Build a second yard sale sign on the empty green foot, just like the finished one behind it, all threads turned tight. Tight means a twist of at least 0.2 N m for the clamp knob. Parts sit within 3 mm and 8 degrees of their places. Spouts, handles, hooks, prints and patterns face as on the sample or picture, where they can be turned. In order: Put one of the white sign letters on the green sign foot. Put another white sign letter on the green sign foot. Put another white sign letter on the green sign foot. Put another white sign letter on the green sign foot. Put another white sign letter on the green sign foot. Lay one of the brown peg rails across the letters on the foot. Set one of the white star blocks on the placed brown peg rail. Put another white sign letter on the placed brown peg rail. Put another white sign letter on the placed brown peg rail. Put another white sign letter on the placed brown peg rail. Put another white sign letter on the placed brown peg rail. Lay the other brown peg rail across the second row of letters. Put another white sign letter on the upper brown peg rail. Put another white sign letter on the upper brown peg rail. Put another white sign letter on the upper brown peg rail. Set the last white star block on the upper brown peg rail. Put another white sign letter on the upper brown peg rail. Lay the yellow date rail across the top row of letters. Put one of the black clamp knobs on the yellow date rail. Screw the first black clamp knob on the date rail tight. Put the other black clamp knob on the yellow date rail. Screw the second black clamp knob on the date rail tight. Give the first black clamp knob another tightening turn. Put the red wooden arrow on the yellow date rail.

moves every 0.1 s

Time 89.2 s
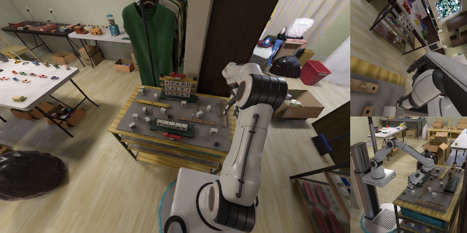C551 R598652374478592468581499441074t521503679i527633680m507565635r486557594l470555584e560554317 E513552

Rt501474495i493521495m502493460
Rm501497484
Rt500495499m500498492
hold
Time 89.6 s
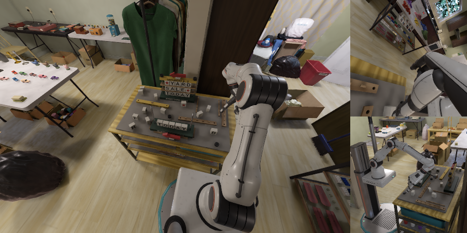C551 R598652374478592468581499441100t522484675i522648676m509561607r486557594l470555584e560554317 E513552

hold
R500499500501497500500t500511502i500495502
R500499501502493500500t500514502i500489502
R499499502502488500500t500515501
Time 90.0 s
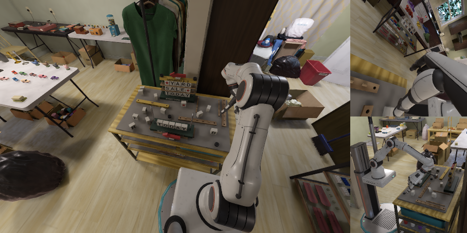C551 R599652375481593468585500447086t522494677i522640678m509561605r486557594l470555584e559552316 E513552

R499500503503484500500t500509500i500490500
R499501504504483501500i500489500
R500501504504482501500i500489500
R500501504504482501500t499500498i499489500
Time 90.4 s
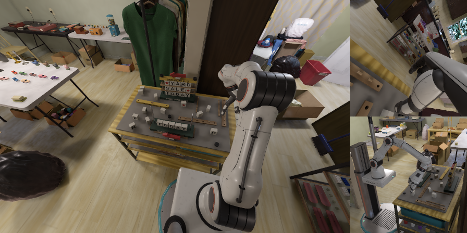C551 R599653377488594468596503472072t522501677i522627678m509561605r486557594l470555584e556547311 E513552

R499501503504482501500t499507500i499489500
R500501503504482501500t500512500i500489500
R500501503504482501500t500511500i500489496
R500501503504482502500t500510500i500489488
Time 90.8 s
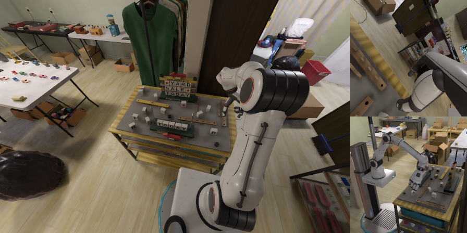C551 R599654378494595470600505497055t521511677i521614678m509561605r486557594l470555584e554542304 E513552

R500501503504482502500t500509499i501488480
R501501503503482502500t500510495i502490483
R501501503503482503500t500510489i501497491
R501501503503483503500t501510483i501498497
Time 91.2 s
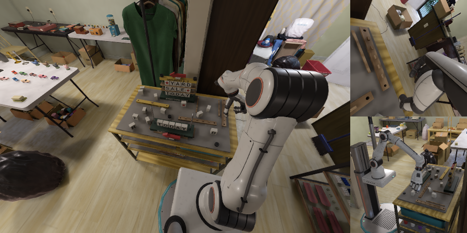C551 R600655381499596472595509528035t522525670i523601657m509561605r486557594l470555584e553538298 E513552

R501501503503483503500
R501501503503482503500t501504490
R501501502503482503500t501504494
R501501502503482503500t500503501i501496499m500500499r500500499
